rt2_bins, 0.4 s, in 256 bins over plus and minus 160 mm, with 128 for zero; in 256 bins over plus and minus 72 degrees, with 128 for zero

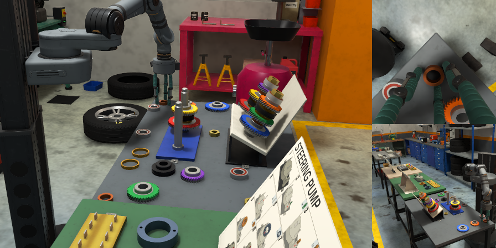R 464 332 -24, 0 0 -100, 35 94 0, 50. Base. Camera 216 -1430 583, 18 91 -38, 98 -19 2

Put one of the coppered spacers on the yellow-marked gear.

0 128 126 131 128 128 128 184 128 128 128
